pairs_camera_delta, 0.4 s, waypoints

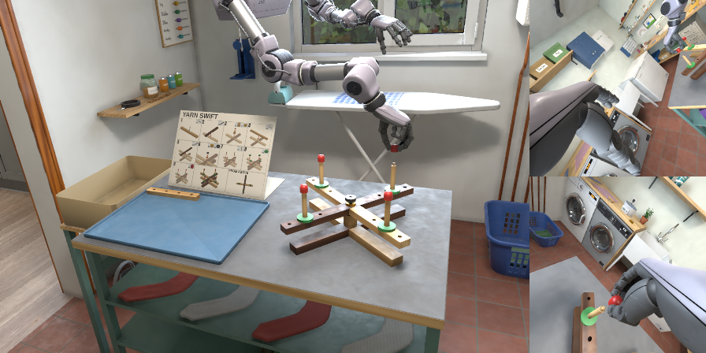R 377 -89 1242, 7 91 40, 99 -1 -16, 14, tips 15 33 124, 22 62 125, 5 62 125, -12 43 56, -28 40 51. L 500 -503 1660, 41 90 14, -33 0 94, 96, tips 15 12 123, 26 -105 124, 5 -106 125, -16 -106 122, -40 -102 103. Base. Camera 691, -7 -91 -41

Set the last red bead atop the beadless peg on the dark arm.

R: position x=+3 y=+23 z=+11 grip=-14 thumb thumb_x=+1 thumb_y=+12 thumb_z=-4 index index_x=-1 index_y=-6 index_z=-2 middle middle_x=+0 middle_y=-6 middle_z=-3 ring ring_x=+0 ring_y=+0 ring_z=+0 little little_x=+0 little_y=+0 little_z=+0 | base forward=+0 left=+0 turn_left=+0.0
